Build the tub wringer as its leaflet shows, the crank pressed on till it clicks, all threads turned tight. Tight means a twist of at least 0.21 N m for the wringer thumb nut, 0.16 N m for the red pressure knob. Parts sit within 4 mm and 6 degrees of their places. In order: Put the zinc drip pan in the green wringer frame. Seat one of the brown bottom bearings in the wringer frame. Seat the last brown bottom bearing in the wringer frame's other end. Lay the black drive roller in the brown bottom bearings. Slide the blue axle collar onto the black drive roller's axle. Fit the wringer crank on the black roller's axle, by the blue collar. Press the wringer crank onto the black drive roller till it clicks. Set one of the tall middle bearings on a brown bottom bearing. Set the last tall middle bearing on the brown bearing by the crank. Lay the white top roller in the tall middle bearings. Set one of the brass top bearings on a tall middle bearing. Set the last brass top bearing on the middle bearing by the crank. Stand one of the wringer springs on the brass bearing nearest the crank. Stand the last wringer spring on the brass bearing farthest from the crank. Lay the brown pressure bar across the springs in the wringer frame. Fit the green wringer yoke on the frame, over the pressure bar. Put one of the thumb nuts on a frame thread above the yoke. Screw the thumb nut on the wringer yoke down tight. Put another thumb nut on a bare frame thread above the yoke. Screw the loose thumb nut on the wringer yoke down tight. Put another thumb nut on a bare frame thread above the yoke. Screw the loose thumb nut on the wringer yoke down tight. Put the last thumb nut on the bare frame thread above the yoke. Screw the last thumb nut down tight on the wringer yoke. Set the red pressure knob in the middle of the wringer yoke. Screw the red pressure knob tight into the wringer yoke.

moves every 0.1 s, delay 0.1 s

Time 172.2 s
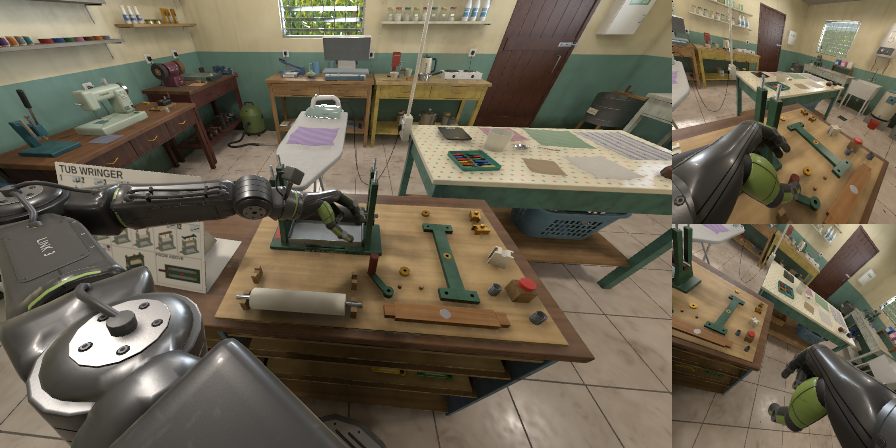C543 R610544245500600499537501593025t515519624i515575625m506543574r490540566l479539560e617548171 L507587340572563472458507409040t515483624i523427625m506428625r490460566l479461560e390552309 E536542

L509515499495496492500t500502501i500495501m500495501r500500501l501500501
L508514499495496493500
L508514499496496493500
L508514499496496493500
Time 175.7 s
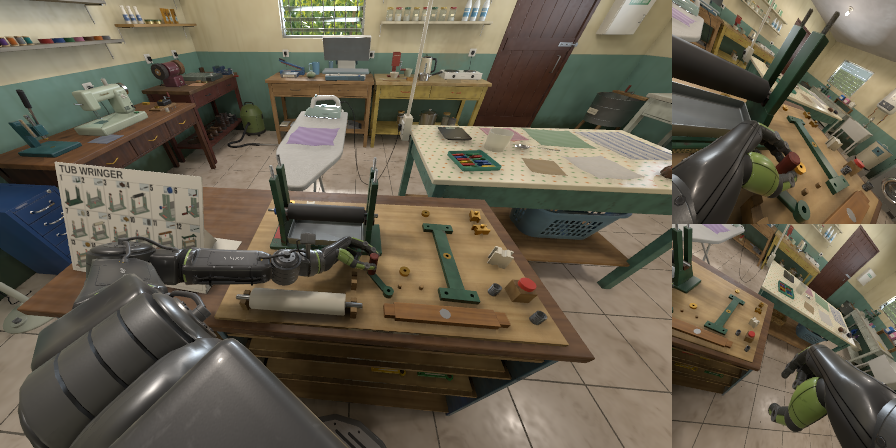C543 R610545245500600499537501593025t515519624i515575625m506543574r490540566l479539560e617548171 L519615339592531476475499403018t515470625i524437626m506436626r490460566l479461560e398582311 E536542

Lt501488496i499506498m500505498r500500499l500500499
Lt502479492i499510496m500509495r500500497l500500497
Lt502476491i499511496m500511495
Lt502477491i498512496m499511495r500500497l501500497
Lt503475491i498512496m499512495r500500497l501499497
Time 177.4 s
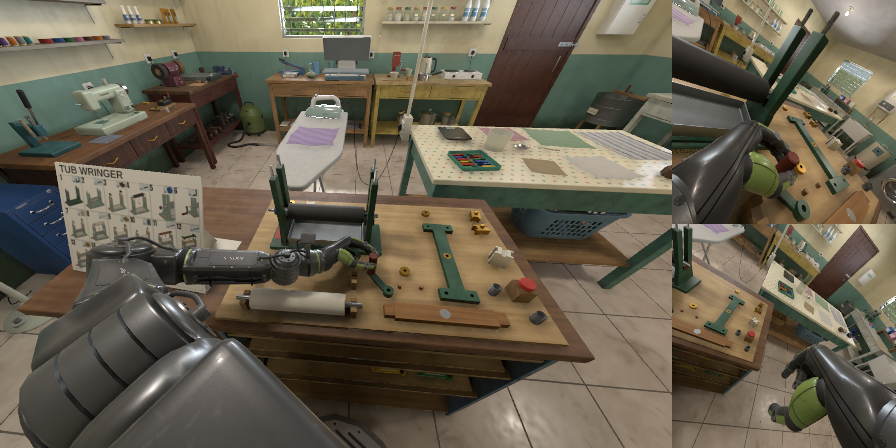C543 R610545245500600499537501593025t515519624i515575625m506543574r490540566l479539560e617548171 L519615339592531476475499403015t515467624i523438625m506436625r490459557l478458551e398582311 E536542

L500496500m500509496
L500486500t502482494i499509497
L500477499503502502500e498481508
L502476497510506508500e501473513
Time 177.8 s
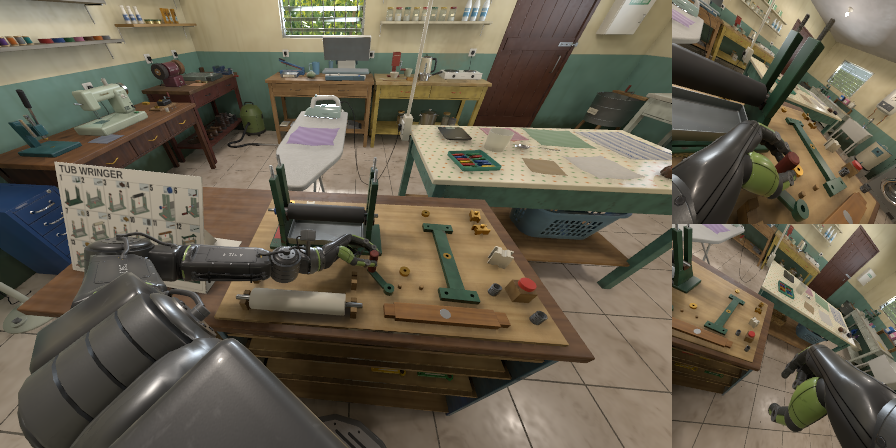C543 R610544245500600499537501593025t515519624i515575625m506543574r490540566l479539560e617548171 L519611340592531476475500403015t515468624i524438625m507436625r490457556l478458551e398580312 E536542

L505480496515510513500t503481493e504471516
L506483496519512515500e506474515
L505486496520513516500e506480512
L506487495521513517500e508484512
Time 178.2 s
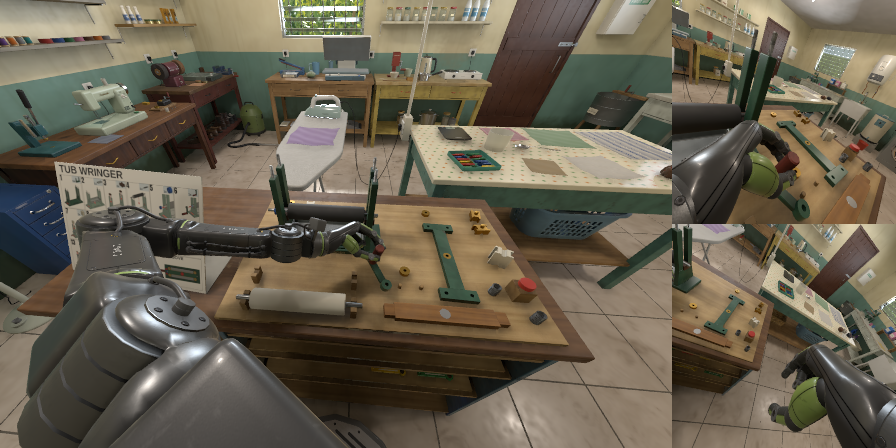C543 R610544245500600499537501593025t515519624i515575625m506543574r490540566l479539560e617548171 L521604338580554473459515410015t515468624i524438625m507437625r490457556l478458551e399569317 E536542

L506487493523514518500t503479492i498510496m499510496e510488512
L507487492524515519500
L507487492523515519500
L508487492523515519500t502478492i499511497m499511496
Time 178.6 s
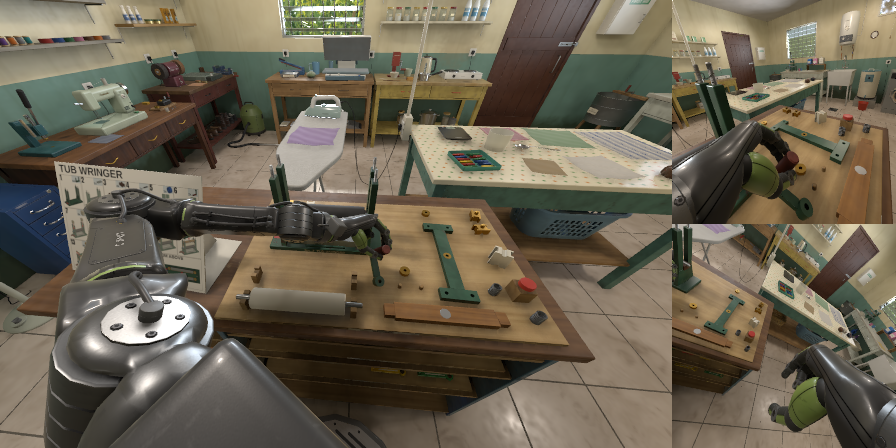C543 R610544245500600499537501593025t515519624i515575625m506543574r490540566l479539560e617548171 L523601336556581481436528428015t516467624i523438625m506437625r490457556l478458551e403564323 E536542

L508488491524515519500t502477491i499512496
L507488491524515519500
L507488492524515519500
L507490491524516518500
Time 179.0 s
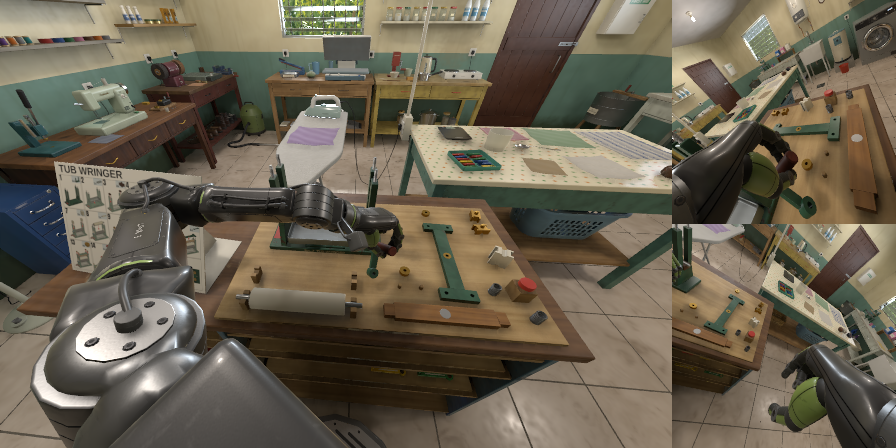C543 R610544245500600499537501593025t515519624i515575625m506543574r490540566l479539560e617548171 L525596333528596503415527455014t516467624i524439625m506437625r490457556l478458551e413563330 E536542

L506492491523517517500t501479492i498511496
L505495491523518516500
L505498492522520515500e525490510
L504501492522521514500e521490508
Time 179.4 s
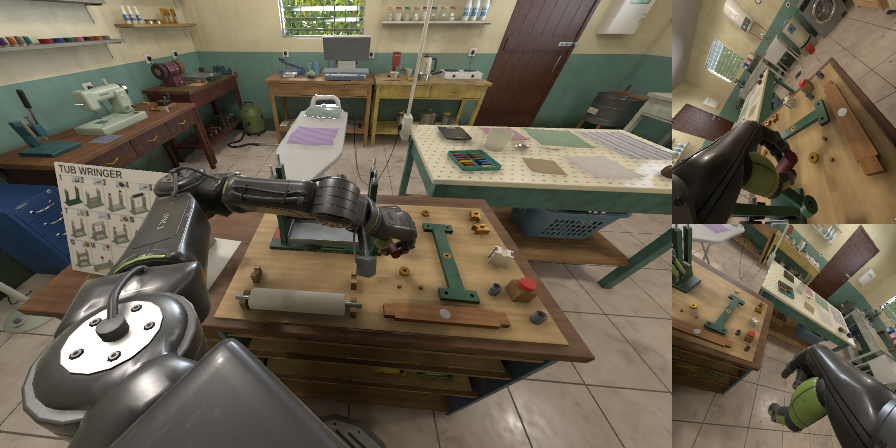C543 R610544245500600499537501593025t515519624i515575625m506543574r490540566l479539560e617548171 L527594331509595531402513487014t516467624i524439625m506437625r490457556l478458551e426560336 E536542

L503502493521522513500
L502504493520523513500
L502504493520524513500t501480493i498510497
L502504493520524512500
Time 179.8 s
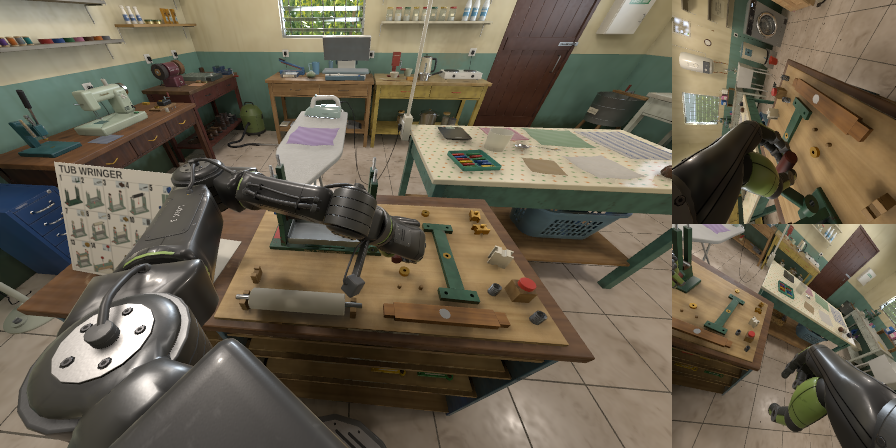C543 R610544245500600499537501593025t515519624i515575625m506543574r490540566l479539560e617548171 L529595329506582557403492522014t516467624i524439625m506437625r490457556l478458551e433557339 E536542

L502504493520523512500
L501504494521523513500
L501505494520523513500
L501505494520524513500t500481493m500510496
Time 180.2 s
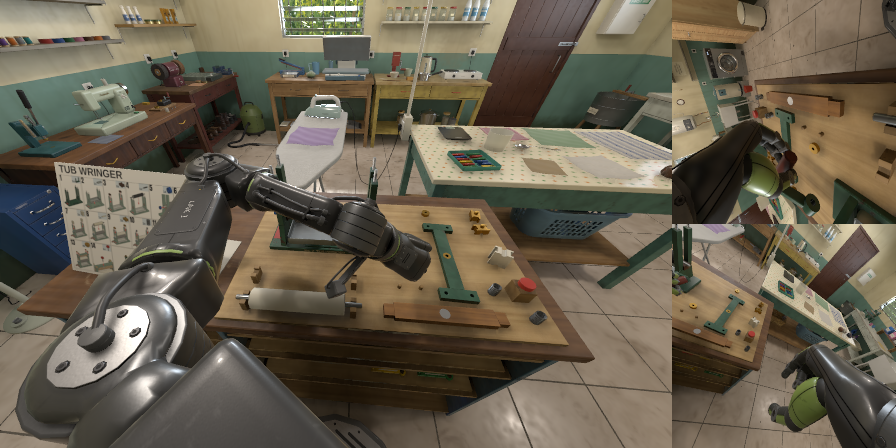C543 R610544245500600499537501593025t515519624i515575625m506543574r490540566l479539560e617548171 L531597327516564575420464547014t517467624i524439625m506437625r490457556l478458551e439555341 E536542

L500505495520524512500e510492501
L500505495520524512500e509489501
L500504495520523513500e510491502
L500504495521523513500e512493501
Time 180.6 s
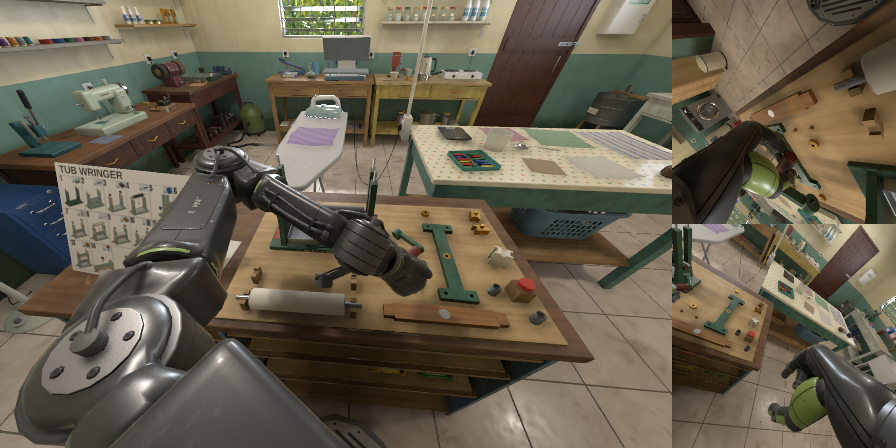C543 R610545245500600499537501593025t515519624i515575625m506543574r490540566l479539560e617548171 L532599326534545583448435556014t517467624i524439625m506437625r490457556l478458551e444552341 E536542

L500504496520523513500
L500504497520523512500
L500504497520523512500
L500503497517520511500t499481494
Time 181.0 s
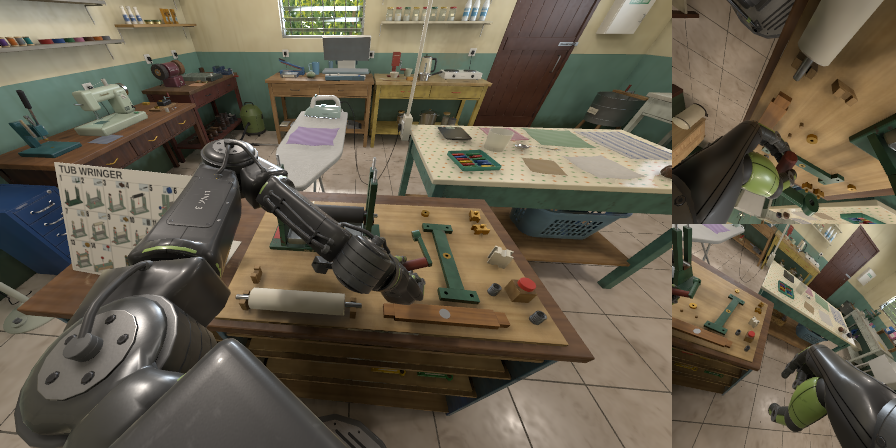C543 R610545245500600499537501593025t515519624i515575625m506543574r490540566l479539560e617548171 L533601324556528578481413545014t516467624i524439625m506437625r490457556l478458551e448549342 E536542

L500502498512515508500
L499501499507508504500
Lt500481493i498508497
Lt501482494m500510496
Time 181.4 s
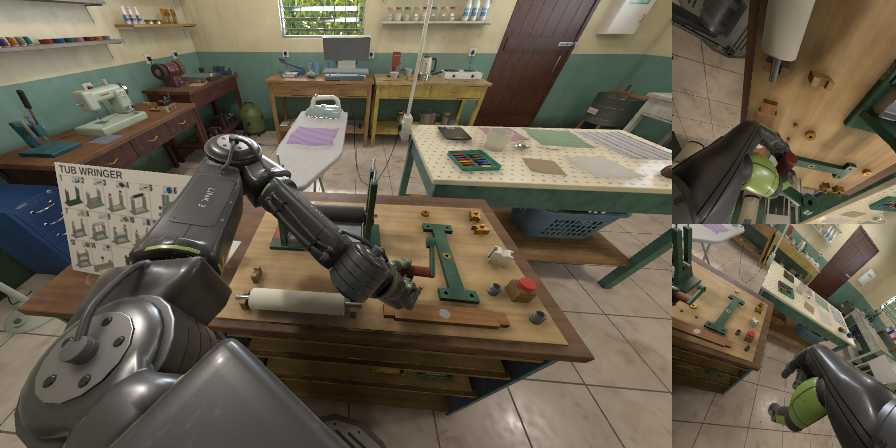C543 R610545245500600499537501593025t515519624i515575625m506543574r490540566l479539560e617548171 L534602323568523570498405532014t515467624i524439625m506436625r490457556l478458551e449547342 E536542

L498498500500500500500t501483494i499507498m500509496
hold
L499499500
hold
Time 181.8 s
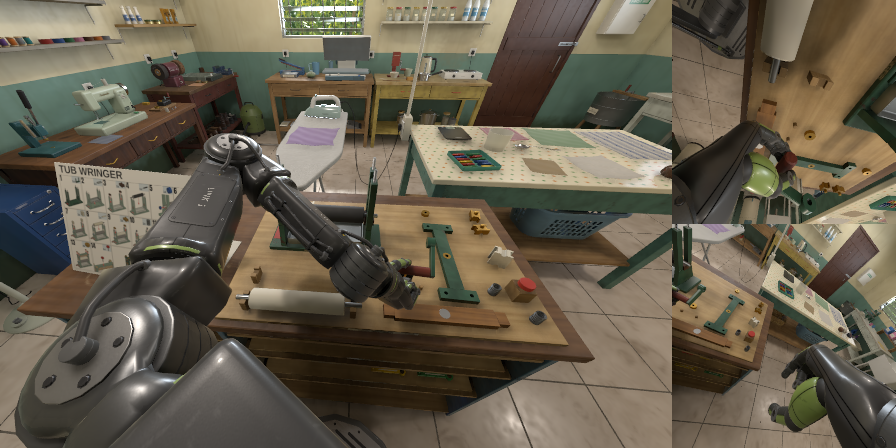C543 R610545245500600499537501593025t515519624i515575625m506543574r490540566l479539560e617548171 L534601323568523570498405532014t515467624i524439625m506436625r490457556l478458551e449547342 E536542

L500499500496496497500
L502499500491491493500
L505498500486486489500
L507498501483482486500
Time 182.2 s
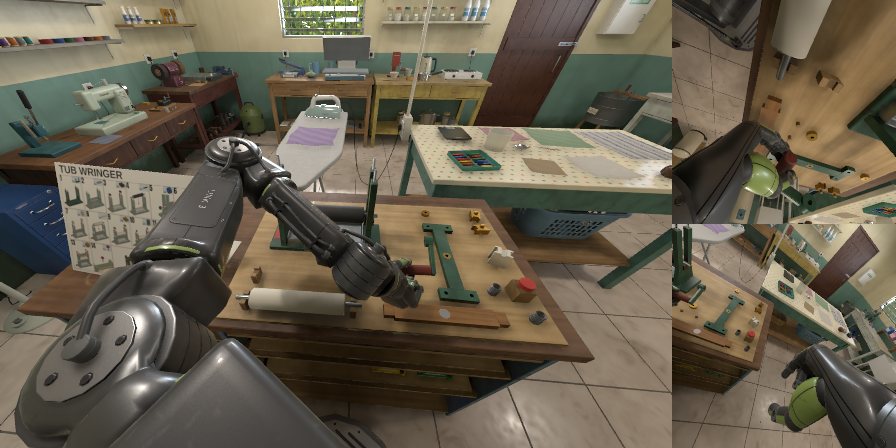C543 R610545245500600499537501593025t515519624i515575625m506543574r490540566l479539560e617548171 L535602324563525574489409540014t515467624i524439625m506436625r490457556l478458551e449548342 E536542

L508498502481479484500
L508498502479479483500
L508497502479479484500
L507497502480479484500
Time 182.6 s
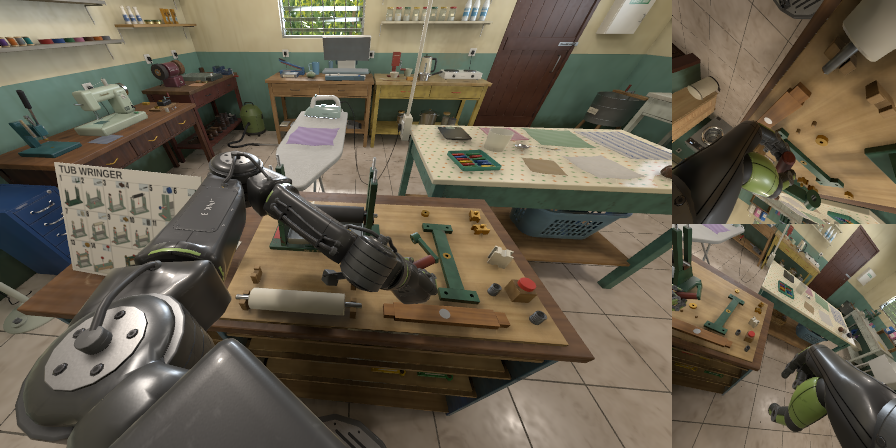C543 R610545245500600499537501593025t515519624i515575625m506543574r490540566l479539560e617548171 L538602325545536582455430555012t515466624i524441625m506436625r490457556l478458551e449555342 E536542

L507497502480479484500t500485495m499513495e499513499
L508497503480479483500t499490497i499503499e500513498
L508498503480479484500t501494498m500503500
L507498503479479484500t499512504i501495502m501494504r500502505l501501504
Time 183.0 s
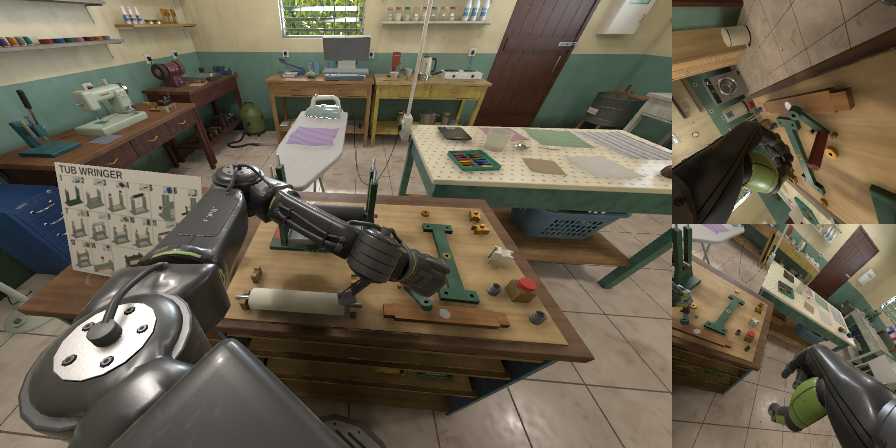C543 R610545245500600499537501593025t515519624i515575625m506543574r490540566l479539560e617548171 L542601326529552580424461552000t516455621i523445623m506446621r490457556l478458551e448560341 E536542

L507498503479479484500r500503510l501502509
L507498504480479484500l501502508
L504498503485484487500t500504501
L501498501493492494500
